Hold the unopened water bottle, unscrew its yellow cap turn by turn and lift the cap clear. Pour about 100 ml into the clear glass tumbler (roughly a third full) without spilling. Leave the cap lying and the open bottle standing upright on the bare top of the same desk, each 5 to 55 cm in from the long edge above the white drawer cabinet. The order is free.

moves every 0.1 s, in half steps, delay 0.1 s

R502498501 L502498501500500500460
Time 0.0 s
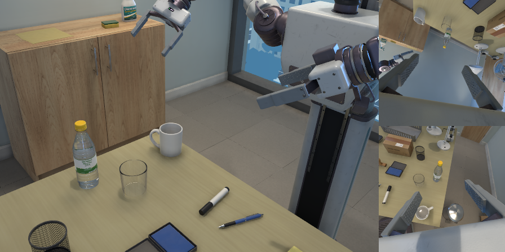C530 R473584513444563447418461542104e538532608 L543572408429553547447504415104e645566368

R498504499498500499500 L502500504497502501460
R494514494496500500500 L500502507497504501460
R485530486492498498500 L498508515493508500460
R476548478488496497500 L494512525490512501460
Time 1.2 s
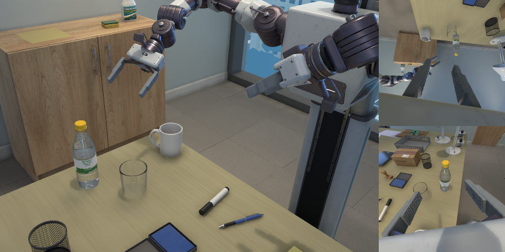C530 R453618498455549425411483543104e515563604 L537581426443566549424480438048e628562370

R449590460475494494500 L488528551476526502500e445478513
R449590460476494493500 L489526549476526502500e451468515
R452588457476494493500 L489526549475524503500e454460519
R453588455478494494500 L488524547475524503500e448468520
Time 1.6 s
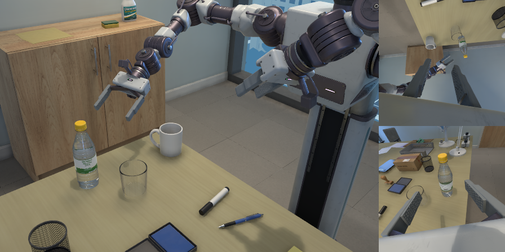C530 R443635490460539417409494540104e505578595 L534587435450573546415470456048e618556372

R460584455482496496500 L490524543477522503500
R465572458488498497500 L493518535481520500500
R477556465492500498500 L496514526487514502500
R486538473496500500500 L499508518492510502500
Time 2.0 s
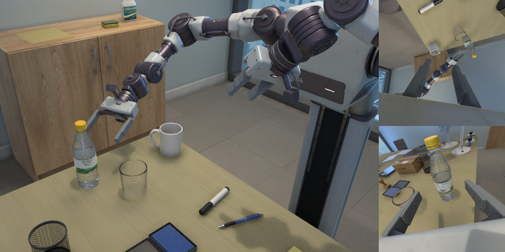C530 R436650482464532413408500538104e500594585 L532591442455578543411465472048e610553376

R493518484 L501504510495504501500
hold
R501498498
hold
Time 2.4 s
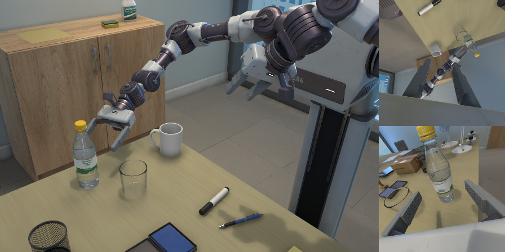C530 R435653480463531412408500539104e499597582 L531592444456579542411463474048e608552377

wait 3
R504496500 L507498500
hold
R504496500
hold
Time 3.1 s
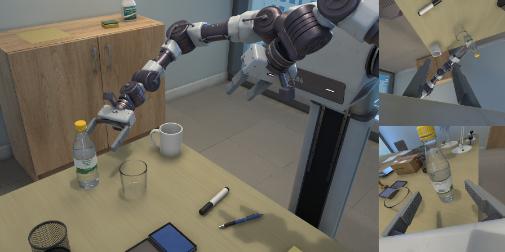C530 R435653480463531412408500539104e499597583 L532592444455579542411463474048e608552377

hold
R495502485
R486510468
R478518444
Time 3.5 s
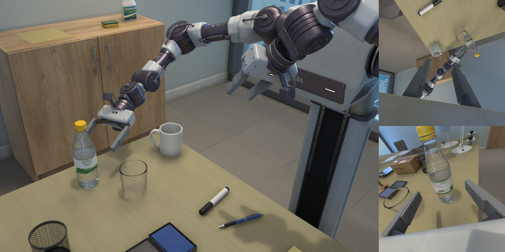C530 R434653477463531412408500539104e499598580 L532591444455579542411463474048e608552377

R474524431
R474522428
R477520437500502500478
R485514456
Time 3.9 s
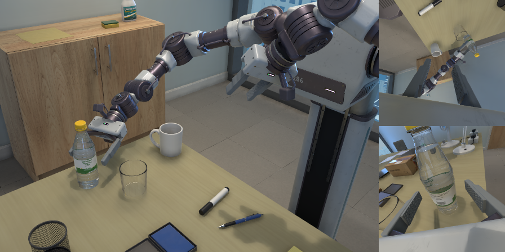C530 R428658465464531412408500538104e495606568 L532592443456579542411464474048e608552377

R491508473
R497502489502500501500
hold
R503498499
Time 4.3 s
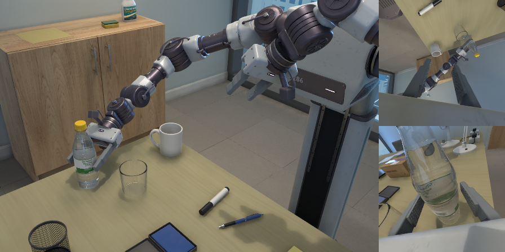C530 R427660461463532413408500539082e494607565 L532591444455579542411463474048e608552377

R503498499500500500474
hold
hold
hold
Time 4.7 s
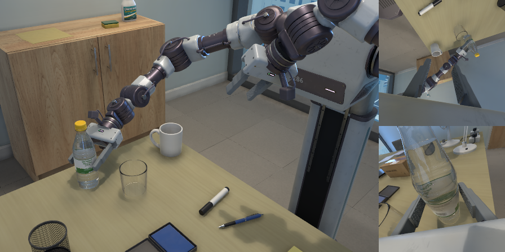C530 R427660461463532413408500539066e494608564 L532592444455579542411463474048e608552377

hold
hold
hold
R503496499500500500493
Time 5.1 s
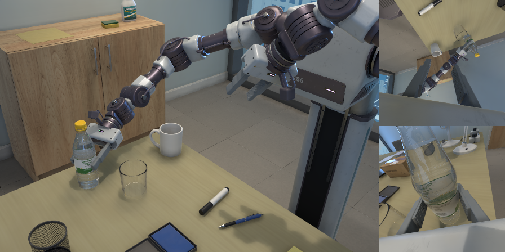C530 R427660461463532413408500539062e494608564 L532592444455579542411464474048e608552377

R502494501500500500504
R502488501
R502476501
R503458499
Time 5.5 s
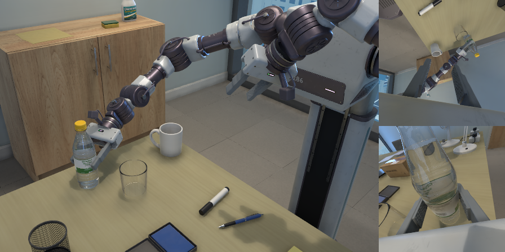C530 R427659461463532413408500539062e494607565 L532592444456579542411464474048e608552377

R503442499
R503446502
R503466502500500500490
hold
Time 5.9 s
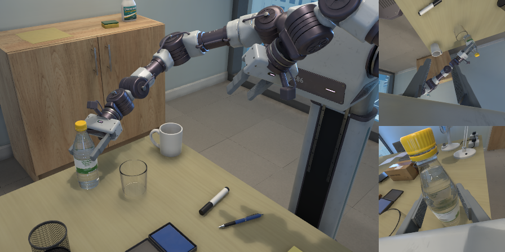C530 R427650461463531413408500539064e494602568 L532591444455579542411463474048e608552377

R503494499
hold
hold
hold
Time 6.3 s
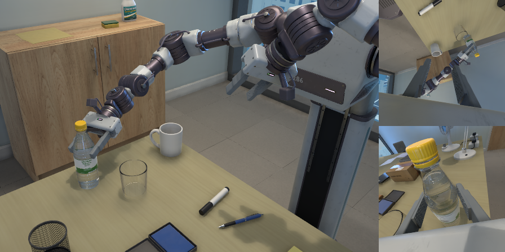C530 R427650461463531412408500539064e493602568 L532592444456579542411464474048e608552377

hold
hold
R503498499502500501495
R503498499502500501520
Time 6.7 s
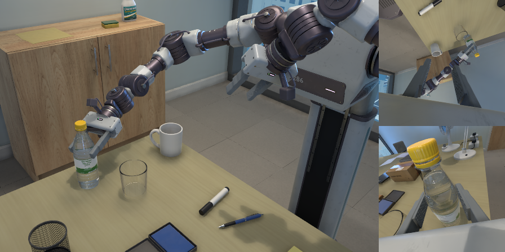C530 R427649461463532412408500539062e493602568 L532592444455579542411463474048e608552377

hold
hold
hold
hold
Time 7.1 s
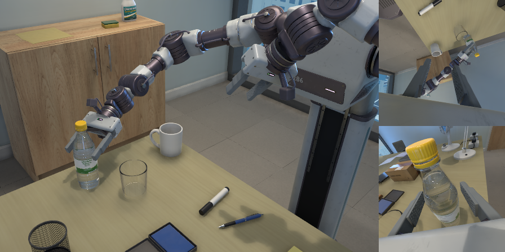C530 R427650461463532413408500539082e493602568 L532592444456579542411464474048e608552377

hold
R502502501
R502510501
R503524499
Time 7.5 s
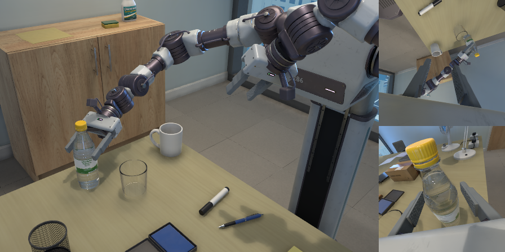C530 R427650461463532413408500539082e493602568 L532592444455579542411463474048e608552377

R503538499
R503544499
R502536501
R504526500
